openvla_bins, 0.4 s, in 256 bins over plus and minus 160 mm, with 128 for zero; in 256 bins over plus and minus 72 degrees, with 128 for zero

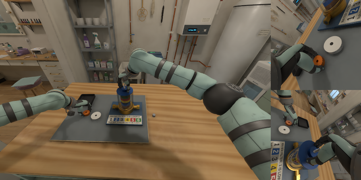R -59 -9 542, 0 81 59, -69 -42 59, 47, tips 13 9 104, 18 69 105, 4 69 105. L -294 136 610, 0 81 59, -45 53 -72, 30, tips 13 -17 105, 18 -60 105, 4 -59 105. Base. Head 1 28. Camera 489, 0 -81 -59

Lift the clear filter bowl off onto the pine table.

128 128 128 128 128 128 79 128 138 128 128 118 128 128 118 128 128 128 128 128 128 128 92 127 143 131 128 118 130 127 124 129 128 128 128 128 128
